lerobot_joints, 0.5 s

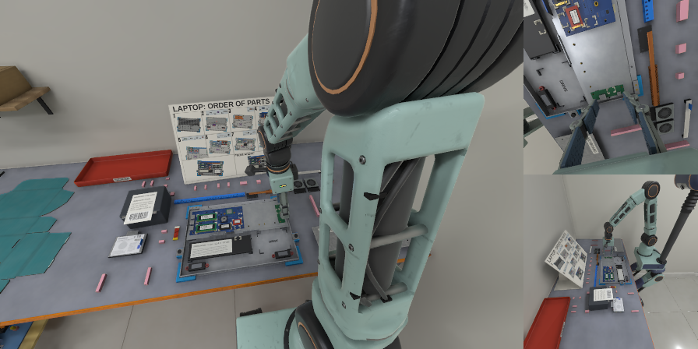R joints -14 11 -9 127 -9 43 -78, 392 -3 850, 0 -14 -99, 100 0 0, 56. Torso joints 243. Base. Camera 2 124 1384, 71 -10 -69, -14 -99 0
{"j1.pos": -14.0, "j2.pos": 11.3, "j3.pos": -9.0, "j4.pos": 126.7, "j5.pos": -9.2, "j6.pos": 43.2, "j7.pos": -78.3, "grip.pos": 41, "t1.pos": 243.3, "forward.pos": 0.0, "left.pos": 0.0, "turn_left.pos": 0.0}

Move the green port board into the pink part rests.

{"j1.pos": -13.7, "j2.pos": 11.9, "j3.pos": -9.0, "j4.pos": 126.9, "j5.pos": -9.0, "j6.pos": 42.5, "j7.pos": -78.7, "grip.pos": 41, "t1.pos": 243.3, "forward.pos": -0.2, "left.pos": 0.0, "turn_left.pos": 0.0}
